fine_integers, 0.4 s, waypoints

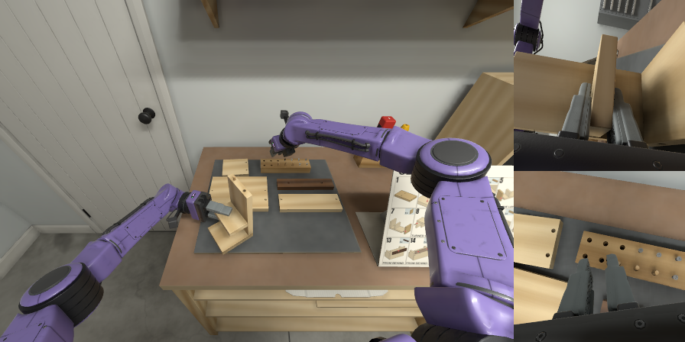R 714 -260 129, 57 8 -82, 14 -99 -1, 19. L 508 -34 89, -55 -84 0, 0 0 -100, 22. Base. Head -15 43. Camera 130 -22 612, 70 -20 -68, -27 -96 0
71426,-26045,12928,-29447,-2020,-9287,1900,50776,-3400,8927,-5676,-18957,18873,2163,0,0,0,-2700,7501

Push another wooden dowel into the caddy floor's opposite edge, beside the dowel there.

73467,-28323,7459,-29687,-1286,-9359,1900,50780,-3404,8916,-5659,-18974,18855,0,-5,3,1,-2697,7502
